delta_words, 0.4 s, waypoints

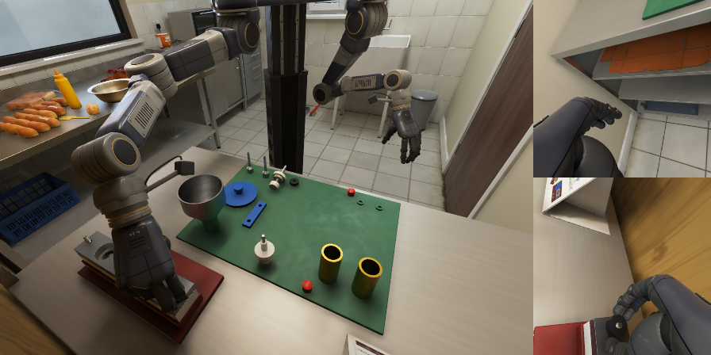R -185 399 207, 0 100 0, 47 0 -88, 29, tips 16 26 124, 24 69 125, 7 71 125, -10 42 57, -22 41 52. L 433 489 734, -2 100 9, -26 -9 96, 96, tips 15 12 123, 21 -106 124, 4 -106 125, -13 -107 122, -28 -104 102. Base. Camera 1321, -3 63 78, 100 6 0

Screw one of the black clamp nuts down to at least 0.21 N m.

R down 1 near 1 ccw 20 close 5t499503500i500500499m499497499r500499509l501499508 L right 0 B500500500
